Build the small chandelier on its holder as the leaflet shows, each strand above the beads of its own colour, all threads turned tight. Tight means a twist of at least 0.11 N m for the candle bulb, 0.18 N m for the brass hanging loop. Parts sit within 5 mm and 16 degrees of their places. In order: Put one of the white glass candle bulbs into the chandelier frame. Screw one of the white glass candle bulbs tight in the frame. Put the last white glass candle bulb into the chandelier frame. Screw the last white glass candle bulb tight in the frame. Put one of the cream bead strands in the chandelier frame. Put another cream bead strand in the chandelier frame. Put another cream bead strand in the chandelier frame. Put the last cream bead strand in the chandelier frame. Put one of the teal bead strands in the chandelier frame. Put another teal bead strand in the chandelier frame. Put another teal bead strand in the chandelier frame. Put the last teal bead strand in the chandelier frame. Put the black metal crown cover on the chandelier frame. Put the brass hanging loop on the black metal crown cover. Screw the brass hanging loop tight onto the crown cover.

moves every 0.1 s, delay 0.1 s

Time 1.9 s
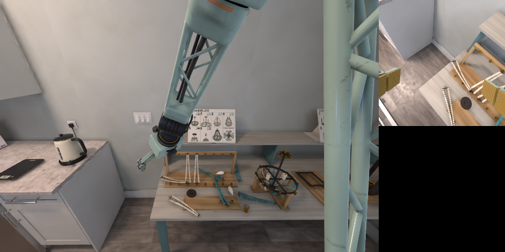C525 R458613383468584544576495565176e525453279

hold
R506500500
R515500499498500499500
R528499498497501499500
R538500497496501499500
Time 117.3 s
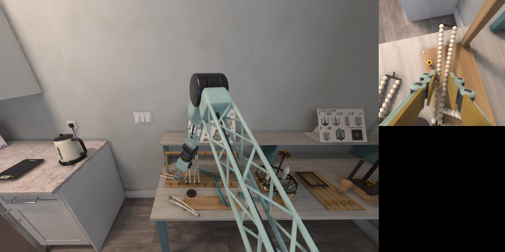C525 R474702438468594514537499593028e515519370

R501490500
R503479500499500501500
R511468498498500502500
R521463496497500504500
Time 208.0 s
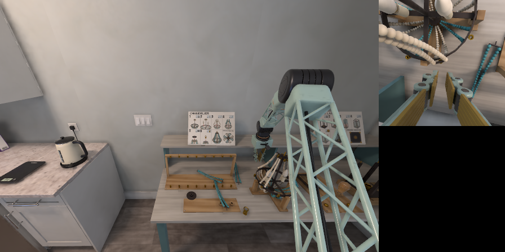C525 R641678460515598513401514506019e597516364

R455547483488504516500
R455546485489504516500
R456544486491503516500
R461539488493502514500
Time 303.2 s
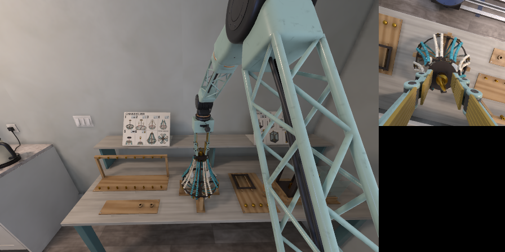C525 R518628423499600500402499478046e534474329

R500500500500458500500
R500500500500458500500
R500500500500457499500
R500500500500457499500
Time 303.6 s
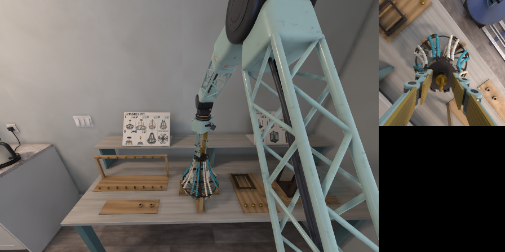C525 R518628423499600500433499426046e534474329

R500500500500457500500
R500500500500458500500
R500500500500457500500
R499500500500457500500
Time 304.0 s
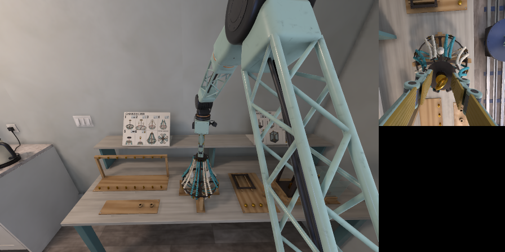C525 R518628423500600500489500401046e534474329

R500500500500457500500
R501500500500458500500
R500500500500458500500
R500500500500457500500
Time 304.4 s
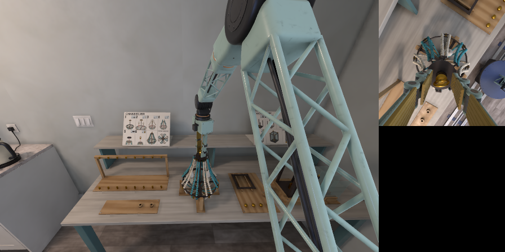C525 R518628423500600499549499413046e534474329

R500500500500457500500
R500499500500457500500
R500500500500458500500
R500500500500457500500
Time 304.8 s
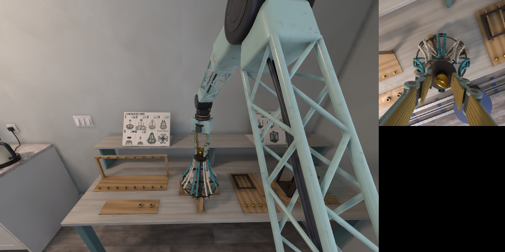C525 R518628423500600499591499458046e534474329

R500500500500465500500
R500500500500481500500
hold
hold
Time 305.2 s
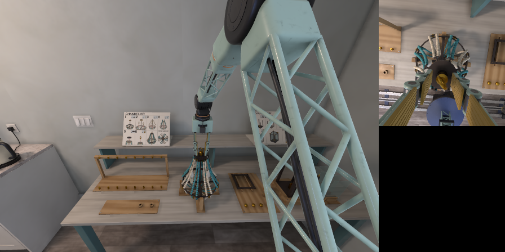C525 R518628423501600500600499497046e534474329

hold
R500500500500501500476
hold
hold
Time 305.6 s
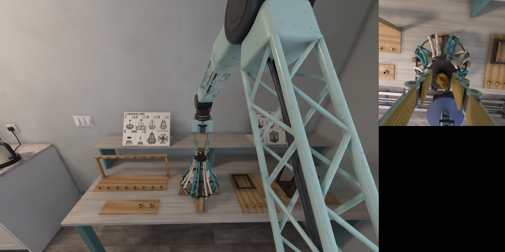C525 R518628423501600500600499496045e534474329

hold
hold
hold
R500501500500507500500
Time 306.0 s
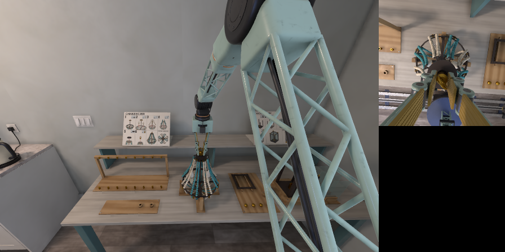C525 R518628423501600500600499496025e534474329

R500501500500524500495
R500501500500538500500
R500501500500543500500
R501501500500543500500
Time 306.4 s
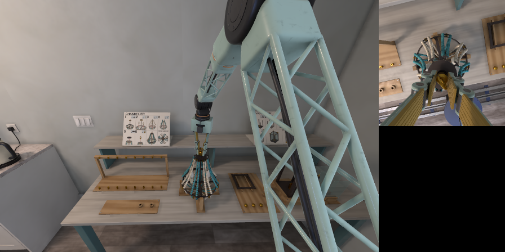C525 R518628423500600500591499459025e534474329

R501501500500543500500
R501501500500543500500
R501501500500542501500
R501501500500542501500
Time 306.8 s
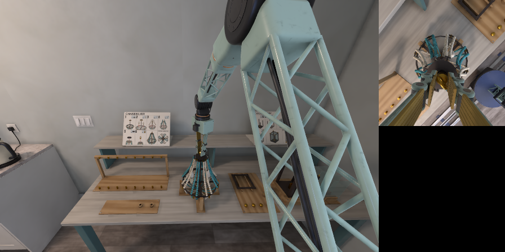C525 R518628423500600500551499414025e534474329

R501501500500543500500
R501501499500543499500
R501501499500543499500
R501501499500543500500
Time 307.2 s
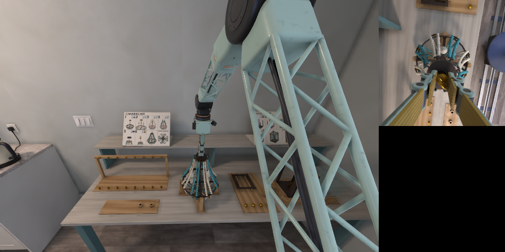C525 R518628423500600500492500400025e534474329

R501501499500543500500
R501501499500543500500
R501501499499543500500
R501501499499543500500
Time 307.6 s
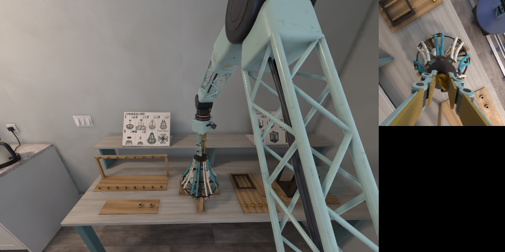C525 R518628423500600500435500424025e534474329

R501501499500543500500
R501501499500543500500
R501501499500543500500
R500501499499543500500
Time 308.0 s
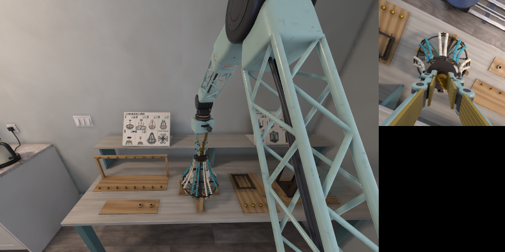C525 R518628423500600501403500476025e534474329

R500501499499543500500
R500501499499543500500
R500501498500542501500
R500501499500542501500
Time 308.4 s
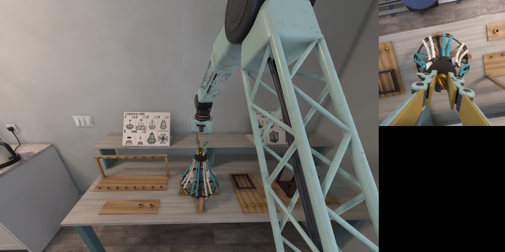C525 R518628423500600501407500537025e534474329

R500501499500543501500
R500501499499543500500
R500501499499543500500
R500501499500543501500
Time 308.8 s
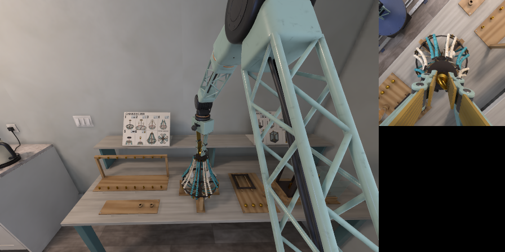C525 R518628423501600501446500584025e534474329

R500501499500543501500
R500501499500543500500
R499501499500543500500
R499501499500542500500
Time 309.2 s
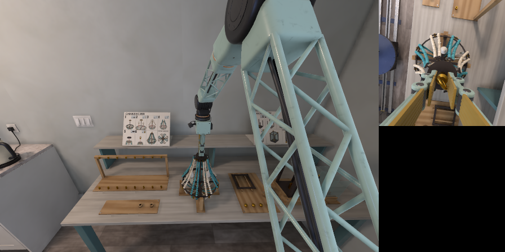C525 R518628423501600501505499600025e534474329

R500501499500542501500
R500501500500543501500
R500501500500543501500
R499501500500543500500
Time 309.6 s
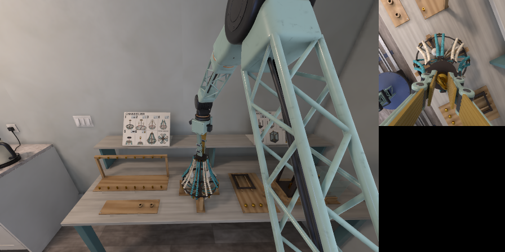C525 R518628423500600500562500579025e534474329

R500501500500543500521
R500501500500532500500
R500501500500515500500
hold
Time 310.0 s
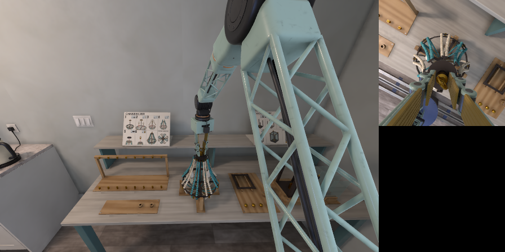C525 R518629423501600500593499538038e534474329

hold
R500499500500489500500
R500499500500473500500
R500500500500461500500
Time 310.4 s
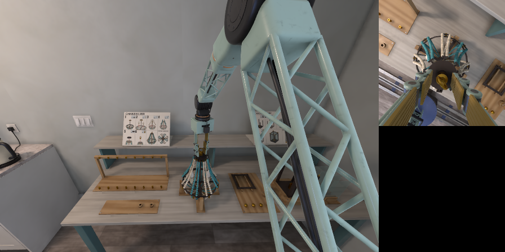C525 R518628423501600500589500546046e534474329

R500500500500457500500
R500500500500457500500
R500500500500458500500
R500500500500458500500
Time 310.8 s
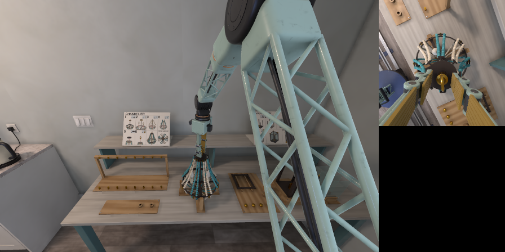C525 R518628423500600500546500589046e534474329

R500500500500458500500
R500500500500457500500
R500500500500458500500
R500500501500458500500
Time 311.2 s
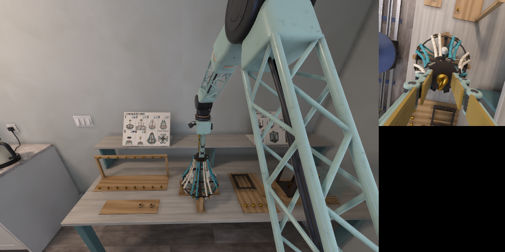C525 R518628423500600501486500599046e534474329

R500500500500458500500
R500500500500458500500
R500500500500458500500
R500500500500457500500
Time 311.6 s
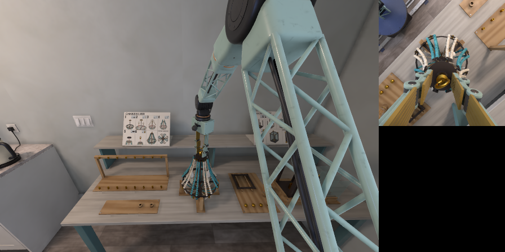C525 R518628423500600500432499574046e534474329

R500500500500457500500
R500500500500458499500
R500500500500458499500
R500500500500458500500
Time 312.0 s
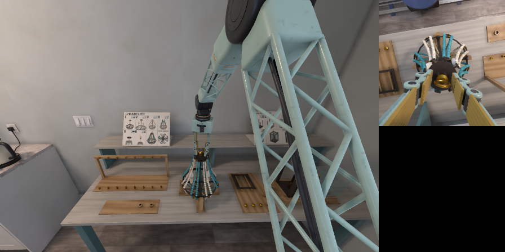C525 R518628423500600500402500521046e534474329

R500500500500458500500
R500500500500458500500
R499500500500458500500
R500501500500458500500
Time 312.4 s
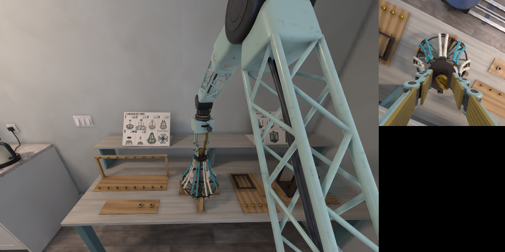C525 R518628423500600500408500461046e534474329

R500500500500457500500
R500500500500458500500
R500500500500468500500
R500500500500485500500
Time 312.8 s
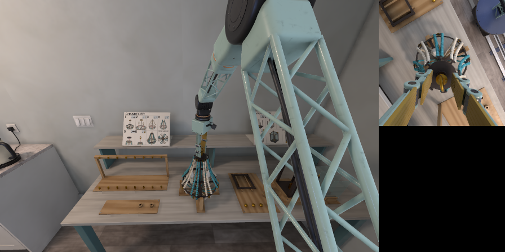C525 R518629423500600500447500415046e534474329

hold
hold
R500500500500500500475
R500500499500500500500
hold
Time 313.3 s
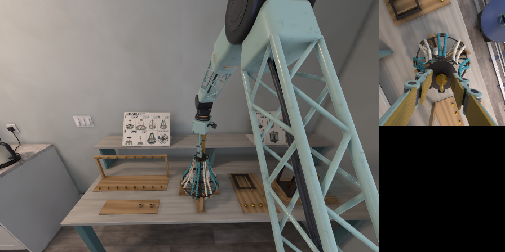C525 R518628423500600500453500412046e534474329

hold
hold
R500500500500500500493
hold
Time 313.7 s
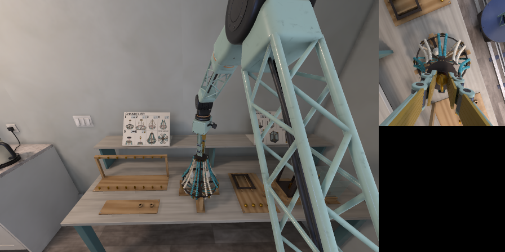C525 R518628423500600500453500412025e534474329

R500500500500511500500
R500500500500527500500
R500500500500539500500
R500500500500542500500
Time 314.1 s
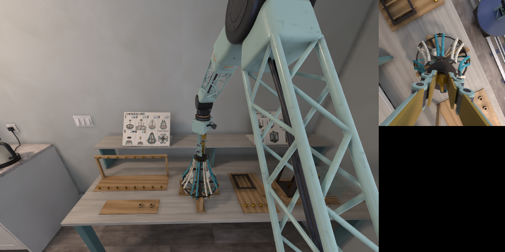C525 R518628423500600500438500421025e534474329

R500500500500542500500
R500500500500542500500
R500500500500543500500
R500500500500543500500
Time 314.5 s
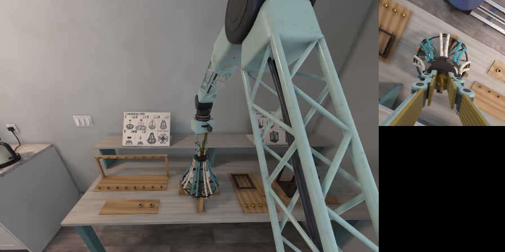C525 R518629423500600500404500471025e534474329

R500500500500542500500
R500500500500542501500
R500500500500542501500
R501500500500543500500
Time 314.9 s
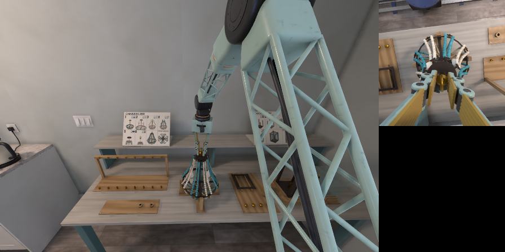C525 R518629423500600500405500532025e534474329

R500500500500543500500
R500500500500542500500
R500500500500542500500
R501500500500542500500
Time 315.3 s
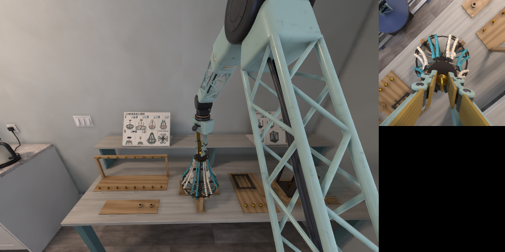C525 R518629423500600500441500581025e534474329

R501500500500543500500
R501500500500542500500
R501500500500542500500
R500500500500542500500
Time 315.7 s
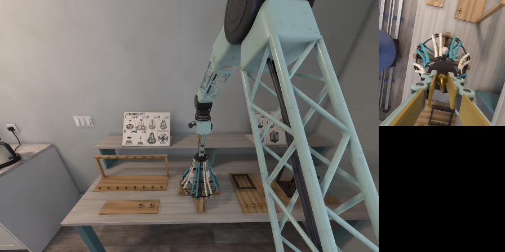C525 R518629423500600500498500600025e534474329

R500500500500543500500
R500500500500543500500
R501500500500542500500
R501500500500542500500
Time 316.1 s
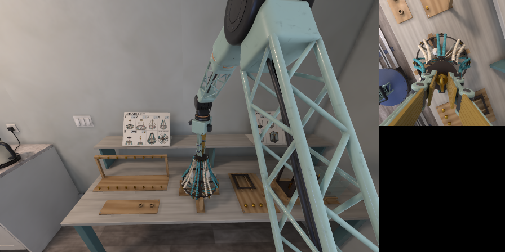C525 R518629423500600500556500583025e534474329

R501500500500542500500
R500500500500532500500
R500500500500516500500
R500500500501505500504
